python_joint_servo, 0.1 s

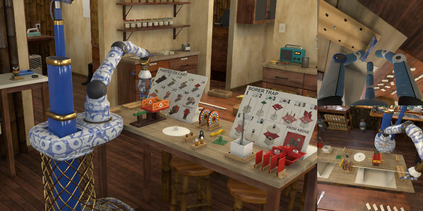R joints -26 50 -10 61 8 70 16, 614 212 94, -1 0 -100, 100 0 -1, 29, tips 0 -23 146, 19 12 146, -20 11 146. Torso joints 492. Base. Camera -1135 -1701 751, 67 68 -28, 71 -70 1
arm.servo_j([-0.453, 0.866, -0.177, 1.066, 0.148, 1.226, 0.288])
arm.gripper.move(0.029)
arm.move_thumb(0.000, -0.023, 0.146)
arm.move_index(0.019, 0.012, 0.146)
arm.move_middle(-0.020, 0.011, 0.146)
torso.move(0.492)
base.move(0.000, 0.000, 0.000)

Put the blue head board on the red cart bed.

arm.servo_j([-0.452, 0.870, -0.176, 1.066, 0.148, 1.222, 0.283])
arm.move_index(0.019, 0.011, 0.146)
